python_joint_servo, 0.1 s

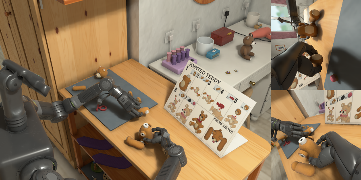R joints 62 27 -60 66 126 -51 -4, 548 15 44, -46 78 -42, 85 52 3, 28, tips 17 19 124, 15 78 126, 6 45 62, -10 43 56, -22 42 51. L joints 43 28 -18 94 68 -72 -91, 590 181 48, 70 -10 -70, 15 99 1, 28, tips 15 -25 124, 23 -68 125, 6 -68 125, -10 -43 56, -22 -42 51. Torso joints 212. Base. Camera 27 -764 1028, 40 69 -61, 86 -51 -1
right.servo_j([1.079, 0.463, -1.049, 1.157, 2.197, -0.887, -0.077])
right.gripper.move(0.028)
right.move_thumb(0.017, 0.019, 0.124)
right.move_index(0.015, 0.078, 0.126)
right.move_middle(0.006, 0.045, 0.062)
right.move_ring(-0.010, 0.043, 0.056)
right.move_little(-0.022, 0.042, 0.051)
left.servo_j([0.743, 0.497, -0.313, 1.646, 1.183, -1.263, -1.586])
left.gripper.move(0.028)
left.move_thumb(0.015, -0.025, 0.124)
left.move_index(0.023, -0.068, 0.125)
left.move_middle(0.006, -0.068, 0.125)
left.move_ring(-0.010, -0.043, 0.056)
left.move_little(-0.022, -0.042, 0.051)
torso.move(0.212)
base.move(0.000, 0.000, 0.000)

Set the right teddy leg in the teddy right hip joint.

right.servo_j([1.078, 0.463, -1.049, 1.157, 2.197, -0.886, -0.079])
right.gripper.move(0.013)
right.move_thumb(0.016, 0.042, 0.118)
right.move_index(0.018, 0.053, 0.120)
right.move_middle(0.006, 0.045, 0.063)
right.move_little(-0.021, 0.041, 0.051)
left.servo_j([0.817, 0.475, -0.343, 1.503, 1.328, -1.338, -1.798])
left.gripper.move(0.013)
left.move_thumb(0.017, -0.048, 0.117)
left.move_index(0.023, -0.057, 0.122)
left.move_middle(0.006, -0.056, 0.121)
left.move_little(-0.021, -0.041, 0.051)
